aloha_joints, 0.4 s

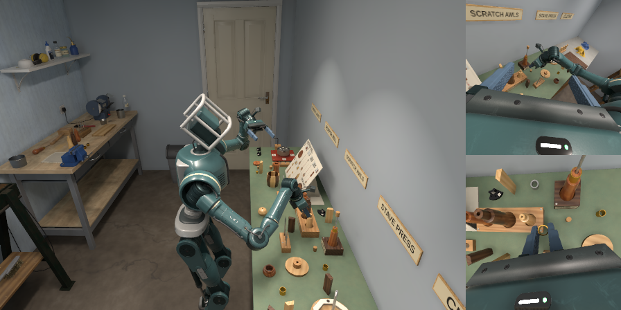R joints 56 24 -50 101 -140 95 40, 554 -98 174, 48 10 -87, 22 -98 1, 19. L joints 61 53 -2 135 -80 81 27, 348 153 482, 53 -77 -35, -79 -60 12, 110. Torso joints 462. Base. Camera 254 -1254 1076, -5 89 -45, 100 4 -2
[1.060, 0.926, -0.043, 2.351, -1.396, 1.411, 0.473, 1.00, 0.983, 0.423, -0.869, 1.762, -2.441, 1.663, 0.698, 0.17, 0.462, 0.000, 0.000, 0.000]

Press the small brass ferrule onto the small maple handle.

[1.062, 0.925, -0.044, 2.351, -1.396, 1.411, 0.474, 1.00, 1.030, 0.272, -0.942, 1.527, -2.455, 1.517, 0.576, 0.00, 0.462, 0.000, 0.000, 0.000]
